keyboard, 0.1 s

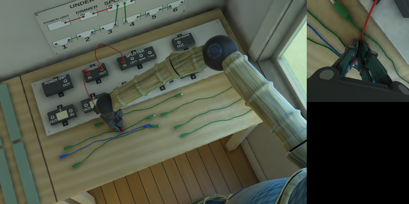R -159 1552 475, 6 100 -5, 65 0 76, 11. Camera 1571, 0 94 35, 100 0 0

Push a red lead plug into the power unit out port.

> x11
